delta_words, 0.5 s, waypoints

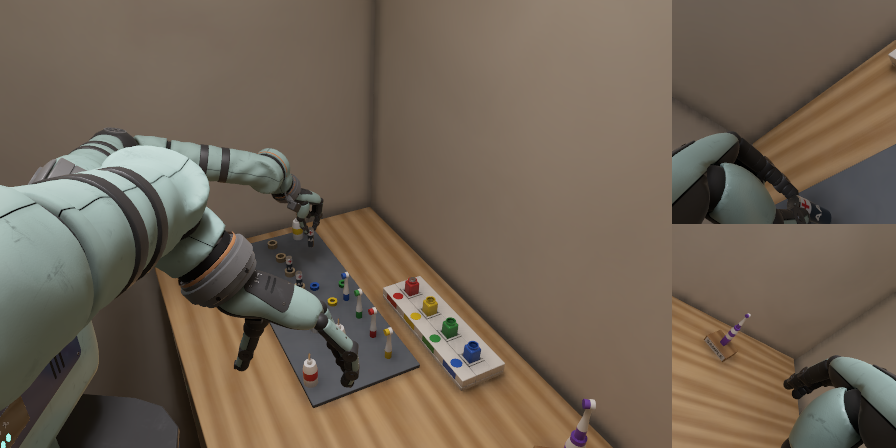R -45 381 350, 0 100 0, 99 0 -10, 81, tips 13 -10 103, 18 89 104, 3 90 105. L -68 671 1028, 0 100 0, -71 0 -70, 3, tips 12 -27 104, 14 -48 105, 5 -37 54. Base. Camera 1586, -1 54 84, 100 2 0

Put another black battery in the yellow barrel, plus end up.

R right 0 L right 95 up 6 near 72 cw 13 close 3t502490497i502510496m500499499 B500500500
